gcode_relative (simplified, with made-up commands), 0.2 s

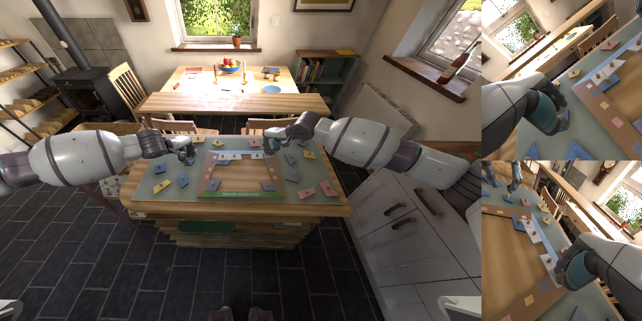R 706 -145 89, 4 3 -100, 79 62 5, 0, tips 21 46 153, 34 64 155, 9 69 154. L 661 255 84, 9 -2 -100, -98 17 -9, 26, tips 21 -35 153, 33 -81 155, 9 -81 154. Base. Head 0 49. Camera 136 0 662, 66 0 -75, 0 -100 0

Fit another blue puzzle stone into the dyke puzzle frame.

T1 G91 G1 X5.2 Y38.0 Z-0.3 A0.0 B0.2 C-0.9 S0.0
T2 G91 G1 X-5.5 Y52.3 Z0.1 A-0.2 B0.3 C8.8 S26.0
